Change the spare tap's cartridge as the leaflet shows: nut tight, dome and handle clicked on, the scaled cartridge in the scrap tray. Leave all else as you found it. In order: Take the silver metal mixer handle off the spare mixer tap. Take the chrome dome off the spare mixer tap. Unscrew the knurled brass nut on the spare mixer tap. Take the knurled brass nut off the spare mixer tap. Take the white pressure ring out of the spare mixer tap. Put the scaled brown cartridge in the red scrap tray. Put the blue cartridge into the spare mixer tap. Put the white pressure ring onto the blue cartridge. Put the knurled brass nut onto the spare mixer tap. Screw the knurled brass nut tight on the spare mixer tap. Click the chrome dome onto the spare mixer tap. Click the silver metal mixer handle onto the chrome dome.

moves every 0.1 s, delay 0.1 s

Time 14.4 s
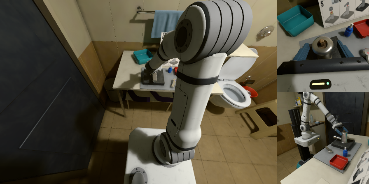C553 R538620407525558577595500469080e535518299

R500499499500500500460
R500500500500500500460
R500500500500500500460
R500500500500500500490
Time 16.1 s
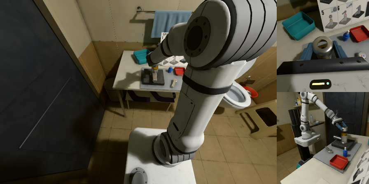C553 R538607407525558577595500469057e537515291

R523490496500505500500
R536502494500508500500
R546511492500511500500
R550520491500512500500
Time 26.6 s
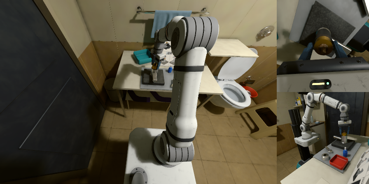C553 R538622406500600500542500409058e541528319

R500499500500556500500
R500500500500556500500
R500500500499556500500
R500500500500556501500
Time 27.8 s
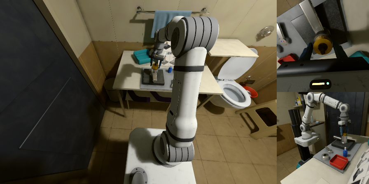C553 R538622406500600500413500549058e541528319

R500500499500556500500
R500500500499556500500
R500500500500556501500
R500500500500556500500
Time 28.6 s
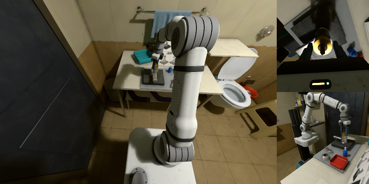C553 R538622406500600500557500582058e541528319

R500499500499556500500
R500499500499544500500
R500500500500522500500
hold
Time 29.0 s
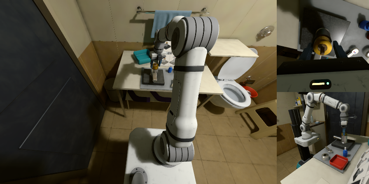C553 R538622406500600500597500526058e541528319

hold
R500500500500499500460
R500500500500500500460
R500500500500500500460
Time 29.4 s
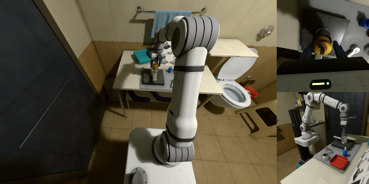C553 R538622406500600500597500524058e541528319

R500500500500500500460
R501500500500500500460
R501500500500500500490
R501500500500487500490
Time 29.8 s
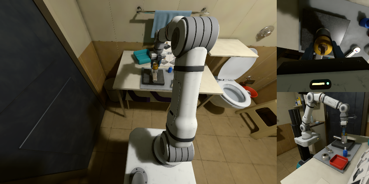C553 R538622406500600500597500524049e541528319

R501499500500465500490
R501499500501449500500
R501499500501444500500
R501499500501443499500
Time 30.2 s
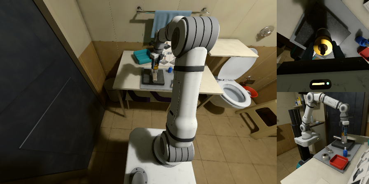C553 R538622406499600500571501571049e541528319

R501499500501443499500
R501499500501443499500
R501499500501444499500
R501499500501444499500
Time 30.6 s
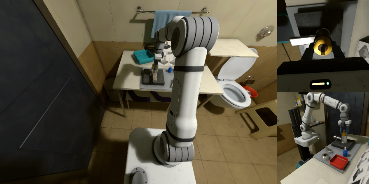C553 R538622405499600499495501600049e541528319

R501499501501443500500
R501499501501443500500
R501499501501444500500
R501499501502444500500
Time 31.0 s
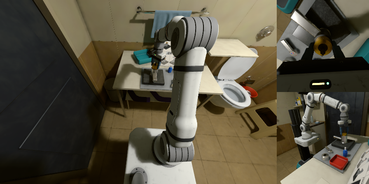C553 R538622405500600499422501563049e541529319

R501499501502443501500
R501499501501443501500
R501499501501444500500
R501499501501444500500
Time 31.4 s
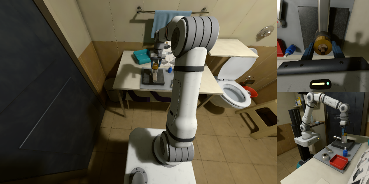C553 R538622405500600500401500484049e541528319

R500499501501444500500
R500499501500444500500
R500499501500444500500
R500499501501444500500
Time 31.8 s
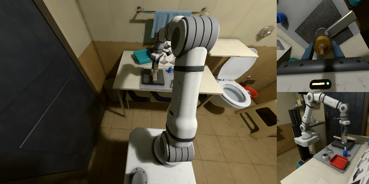C553 R538622405500600500445500416049e541528319

R500499501501443500500
R500499501501443500500
R500499500501444500500
R500499500501444500500
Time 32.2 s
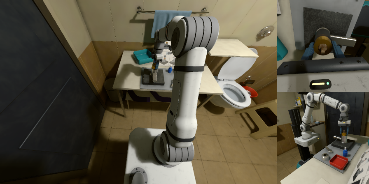C553 R538621405500600499526500403049e541528319

R500499500501444500500
R500499500501444500500
R500499500501444500500
R500499500501456500500
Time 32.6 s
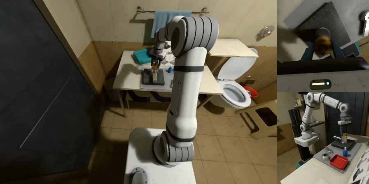C553 R538621405500600499589499454049e541528319

R500499500501478501500
hold
hold
hold
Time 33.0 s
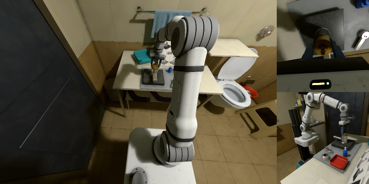C553 R538621406500600500598500482049e541528319

R500500500500500501510
R500500500500500501509
hold
hold
R500499500500513500500
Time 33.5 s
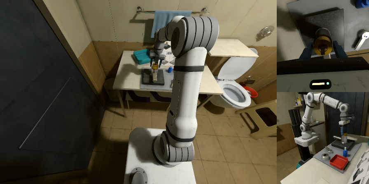C553 R538621406500600500598500482058e541528319

R500499500500535500500
R500500500500550500500
R500500499500555500500
R500500499500556500500
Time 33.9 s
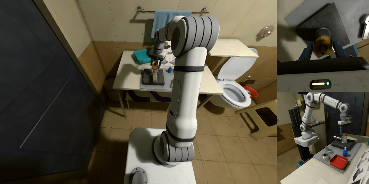C553 R538621406500600500582500442058e541528319

R500500500500556500500
R500500500499556500500
R500500500499556501500
R500499500500557500500
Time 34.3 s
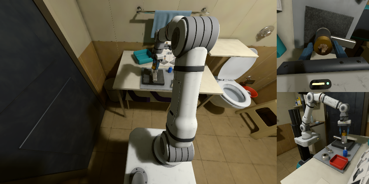C553 R538621406500600500512500401058e541528319

R500499500500557500500
R500500500500556500500
R501500500500556500500
R500500499499556501500
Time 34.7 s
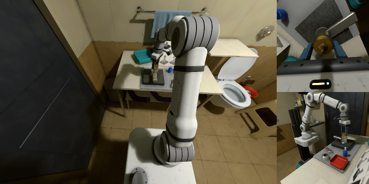C553 R538621406500600500434500425058e541528319

R499500499499556501500
R500500500500556500500
R500499500500556500500
R500499500500556500500
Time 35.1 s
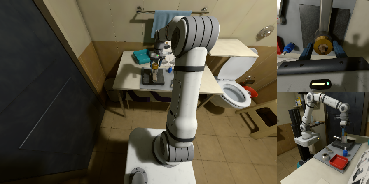C553 R538622406500600500400500499058e541528319

R500500500500556500500
R500500500500556501500
R500500500500556501500
R501500500499556500500
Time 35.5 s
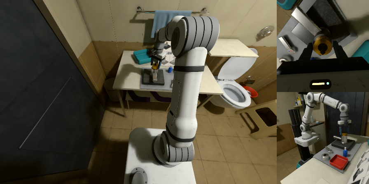C553 R538621406500600500432500573058e541528319

R500500500499556500500
R500499500500557500500
R500499499500557500500
R500500499500556500500
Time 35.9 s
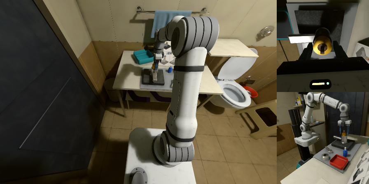C553 R538621406500600500509500600058e541528319

R500500500500556501500
R500500500500556501500
R500500500500556500500
R500500500500544500500
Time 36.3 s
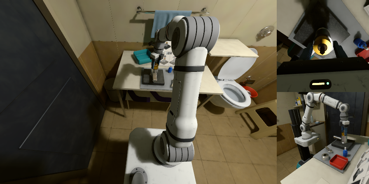C553 R538621406499600500580501560058e541528319

R500499500500521500500
R500499500500505500500
hold
R500500500500500500460
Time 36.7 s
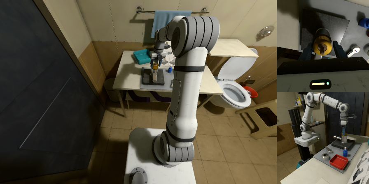C553 R538621406500600500597500524058e541528319

R500500500500500500460
R500500500500500500460
R501500500500500499460
R501500500500500500490
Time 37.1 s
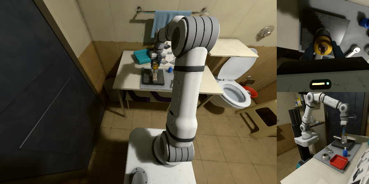C553 R538621406500600500597500524049e541528319

R501500500500500500490
R501500500500487500490
R501500500500465500500
R501500500500449499500
R501500500501444499500
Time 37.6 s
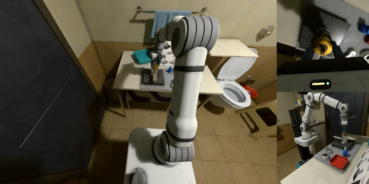C553 R538621406500600500589500546049e541528319

R501500500501443499500
R501500500501443499500
R501500500501443499500
R501500500501443500500
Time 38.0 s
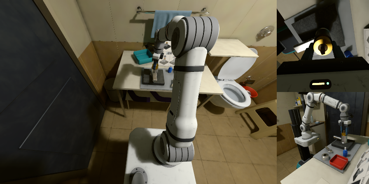C553 R538621405500600499526501597049e541528319

R501500500501443500500
R501500501501443500500
R501500501502443500500
R501500501502443500500
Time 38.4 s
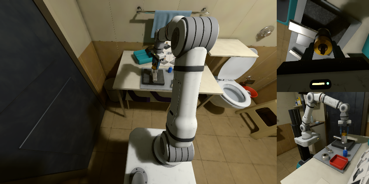C553 R538621405500600499446501584049e541528319

R501500501501443500500
R501500501501444500500
R501500501501444501500
R501500501501443501500
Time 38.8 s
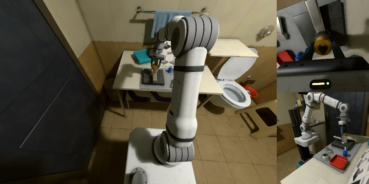C553 R538621405500600500401500516049e541528319

R501500501501443500500
R500500501501443500500
R500500501500443500500
R500500501500443500500
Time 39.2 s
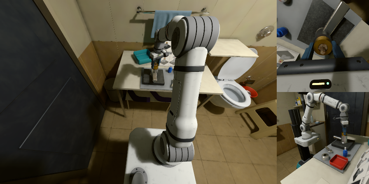C553 R538621405500600500422500437049e541528319

R500500501501444500500
R500500501501444500500
R500500501501443500500
R500500500501443500500
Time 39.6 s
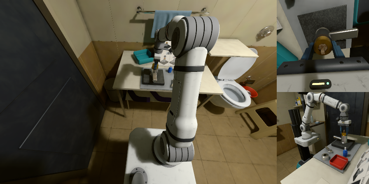C553 R538621406500600500494500400049e541528319

R500500500501444500500
R500500500501444500500
R500500500501444500500
R500500500501444500500
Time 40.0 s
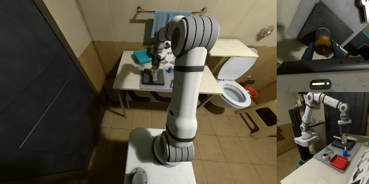C553 R538621406500600499571499429049e541528319

R500500500501456500500
R500500500501478501500
hold
hold
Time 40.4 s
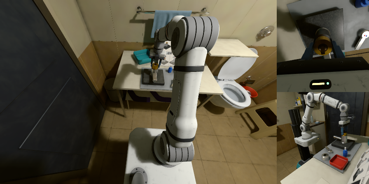C553 R538621406500600500598500482049e541528319

hold
R500500500500500501510
R500500500500500501509
hold
hold
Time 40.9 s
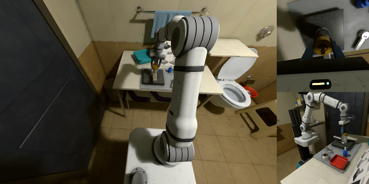C553 R538621406500600500598500483054e541528319

hold
hold
R500499500500513500500
R500499500500535500500
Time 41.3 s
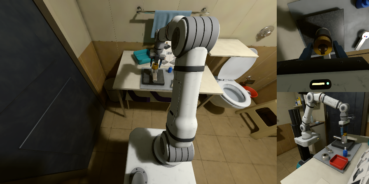C553 R538621406500600500598500480058e541528319

R500500500500550500500
R500500499500555500500
R500500499499556500500
R500499500499557500500
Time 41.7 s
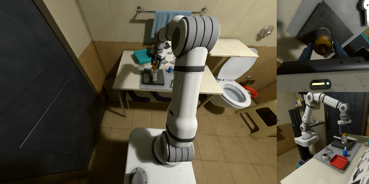C553 R538621405500600500560500420058e541528319

R500500500500557500500
R500500500500556500500
R500500500500556500500
R500500500500556501500
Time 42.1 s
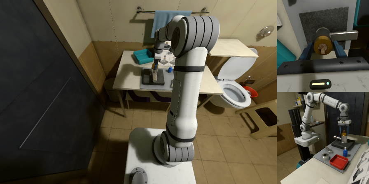C553 R538621406500600500480500402058e541528319

R500500500500556501500
R500499499499556500500
R500500500499556500500
R500500500500556500500
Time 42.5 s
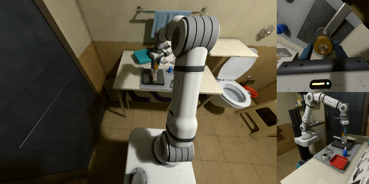C553 R538621405500600500414500449058e541528319

R500500500500556501500
R500499500500556501500
R500500500499557500500
R500500499499557500500
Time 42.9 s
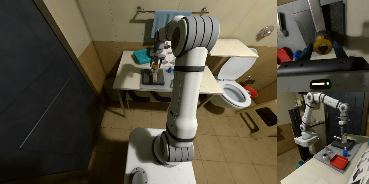C553 R538621406500600500404500529058e541528319

R500500500500556500500
R500499500500556500500
R500499500500556500500
R500500500500556501500
